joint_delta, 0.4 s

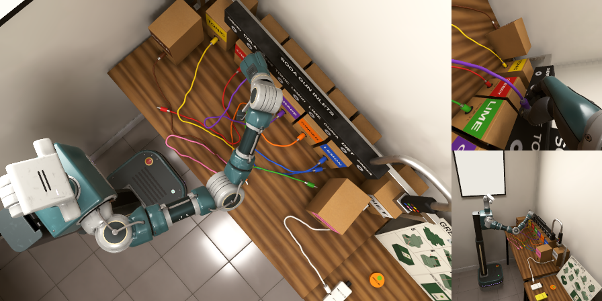R joints 70 20 -36 72 70 -78 -69, 707 -36 278, 56 3 -83, -4 100 0, 4, tips 16 34 124, 16 60 125, 6 45 62, -10 44 55, -22 42 51. Torso joints 730. Base. Camera 390 -240 1338, 6 6 -100, 77 -63 1

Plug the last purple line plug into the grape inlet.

R505495500482499504490496t503530487i506471485m500500500r500500500l501500500 B500500500
